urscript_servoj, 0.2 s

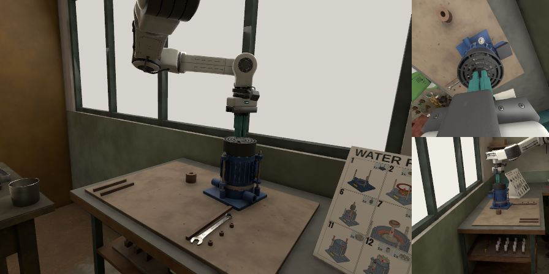R joints -81 78 100 118 -75 -87 -119, 665 125 239, 0 0 -100, 99 -16 0, 7. Torso joints 573. Base. Camera 114 -444 378, 57 80 -20, 82 -58 4
servoj([-1.4076, 1.3625, 1.7469, 2.0535, -1.3034, -1.5139, -2.0846])
rq_move(237)
set_torso([0.573])
set_base([0.000, 0.000, 0.0000])

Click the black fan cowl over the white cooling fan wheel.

servoj([-1.4090, 1.3457, 1.7660, 2.0425, -1.2805, -1.5026, -2.0784])
rq_move(232)
set_base([0.000, 0.000, -0.0004])
